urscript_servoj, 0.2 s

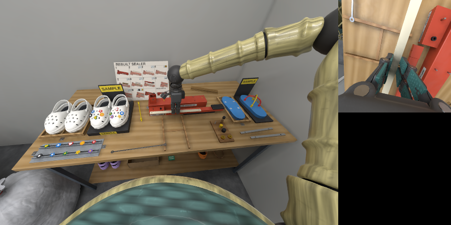R joints 124 23 56 112 -66 -64 -24, 641 4 123, -1 -2 -100, 99 14 -1, 19. Torso joints 579. Base. Camera 131 5 609, 70 5 -71, 7 -100 0
servoj([2.1603, 0.4007, 0.9728, 1.9586, -1.1461, -1.1148, -0.4274])
rq_move(211)
set_torso([0.579])
set_base([0.000, 0.000, 0.0000])

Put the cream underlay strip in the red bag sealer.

servoj([2.1326, 0.4186, 0.9646, 1.8633, -1.1477, -1.1433, -0.5322])
rq_move(224)
set_torso([0.578])
set_base([0.000, 0.000, -0.0002])
